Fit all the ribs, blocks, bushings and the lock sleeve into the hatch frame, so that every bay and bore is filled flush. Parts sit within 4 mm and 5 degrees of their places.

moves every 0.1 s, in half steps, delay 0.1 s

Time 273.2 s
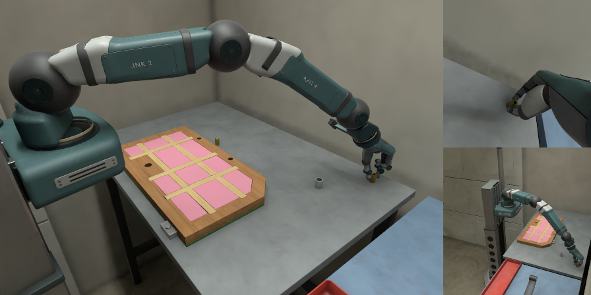C528 R601623430500600499597500523003t515534624i516560625m506544569e500525405

R489446504
R476426513500496500500
R452434526499494502500
R427456536497492505500
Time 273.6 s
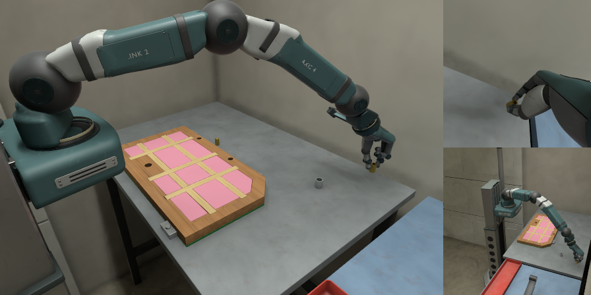C528 R599612431500600499597500524003t515534624i516560625m506544567e497514405

R414476545499490506500
R408492549499488506500
R407500551497486507500
R407502551497486507500
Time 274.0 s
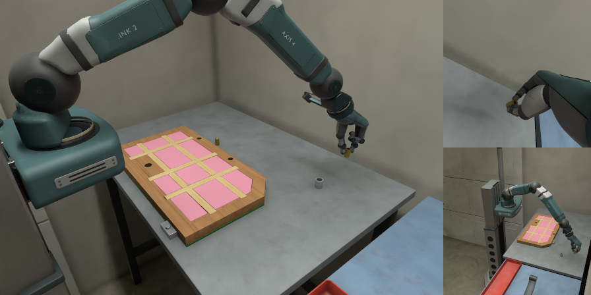C528 R581606440498600498595503531003t515534624i516560625m506544567e490497409

R405502550498486508500
R405500550499486506500
R406500553497486505500
R406500553497484507500
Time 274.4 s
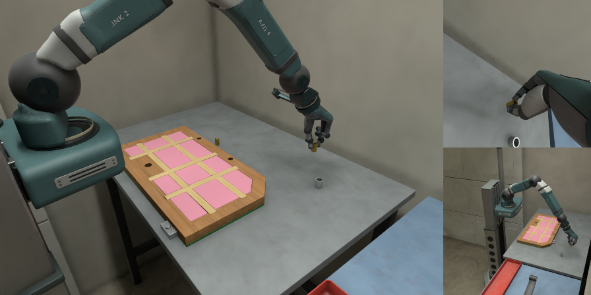C528 R561606451494600495591508541003t515534624i516560625m506544567e483488414

R406500553497484507500
R406500553497482505500
R404500552497482505500
R404500552497482505500
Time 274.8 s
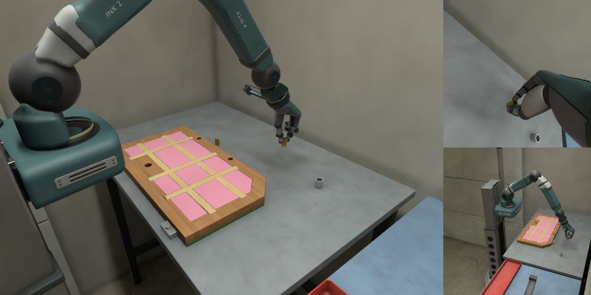C528 R540606461491599492585512552003t515534624i516560625m506544567e475482420

R406500553497480505500
R404500552497480505500
R403500554497480505500
R403500554496478505500
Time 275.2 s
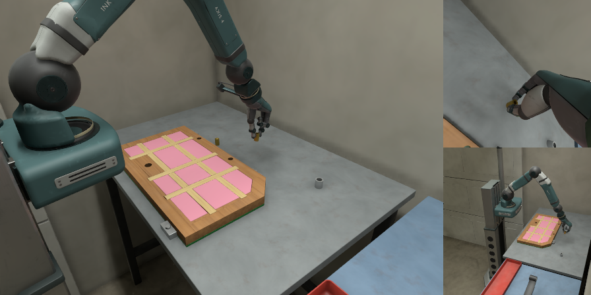C528 R520606472489599488576516563003t515534624i516560625m506544567e466477426

R404500552496478505500
R404500552496478505500
R403498554496478505500
R402500553496476505500
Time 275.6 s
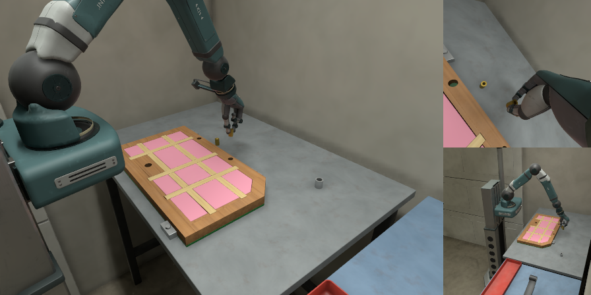C528 R499606483488598483564520575003t515534624i516560625m506544567e458475432

R404504552496476505500
R411510548496478505500
R429522537496484503500
R450532525499488502500
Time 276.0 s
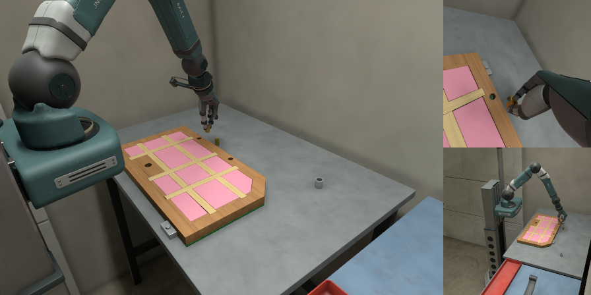C528 R480607493489597478549525584003t515534624i516560625m506544567e449475438

R473524516
R488510507
R497502501500500500500
R498500499
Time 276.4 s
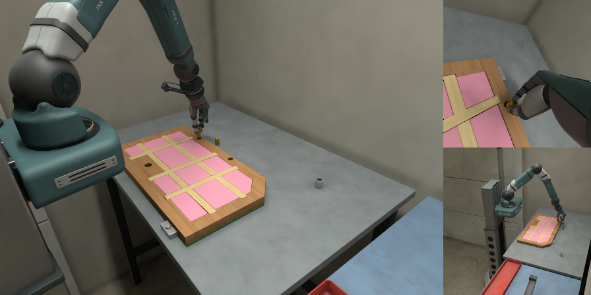C528 R473612497490597477544526586003t515534624i516560625m506544567e447478443

hold
hold
R500506500
R500512500
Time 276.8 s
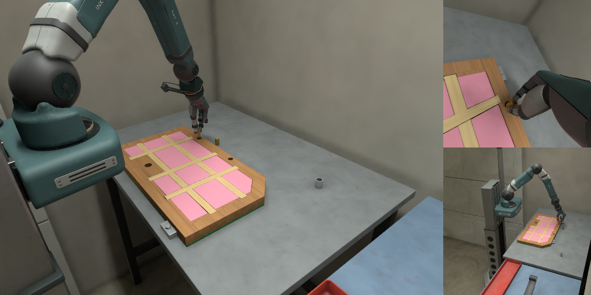C528 R473612497490597476544526586003t515534624i516560625m506544567e447478443

R502516501
R502514501501500498500
R502510501
R501506503
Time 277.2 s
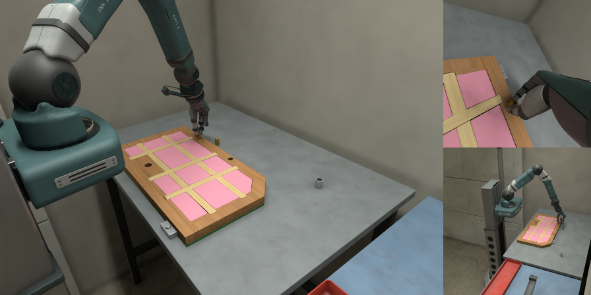C528 R473615497490597477544525586003t515534624i516560625m506544567e448480444

R503502504500500500500
R503502504503500499500
R500504500508500497500
R497504496512500493500
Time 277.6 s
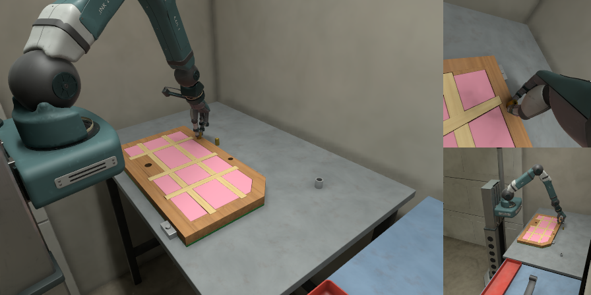C528 R473616497491597478544524587003t515534624i516560625m506544567e449481445

R498502495515500492500
R496504494515500492500
R496506494514502493500
R496506494514502493500
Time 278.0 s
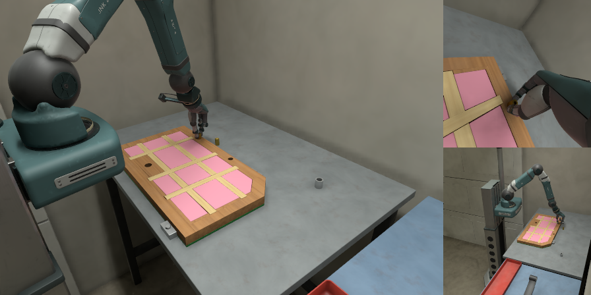C528 R473617497496599489545512588003t515534625i516560625m506544567e448480445

R496508494515500492500
R496510494515500492500
R498508495
hold
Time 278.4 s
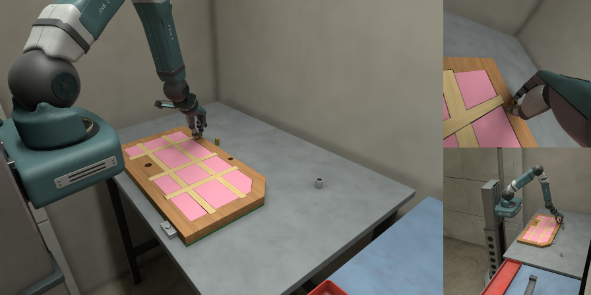C528 R472617496502600500546499589003t515535624i516561625m506544567e449481445

hold
R500500500500500500500
hold
hold
hold
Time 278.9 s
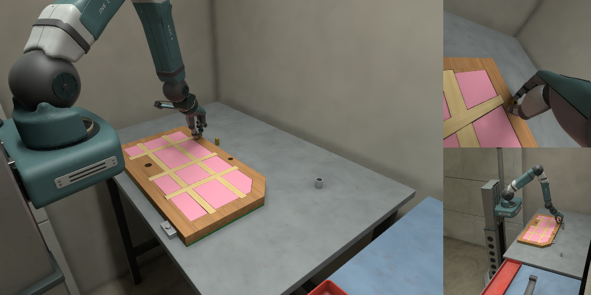C528 R472617496502600500546499589003t515534624i516561625m506544567e449481445

R502502501t500504499i500496499
R500506500t500501500i500499500
R501508498t500498500i500502500
Rt500496500i500504500
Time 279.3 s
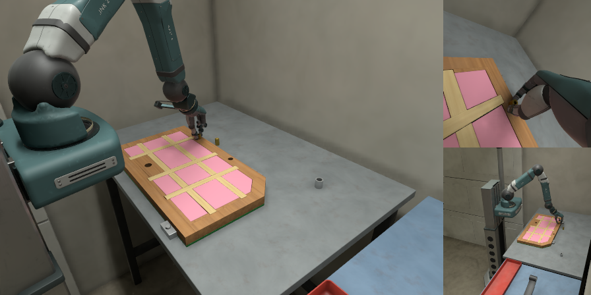C528 R472617496502600500546499589003t515534624i515561626m506544567e449481445

Rt500495500
hold
Ri500503500
Rt500495501i500504500
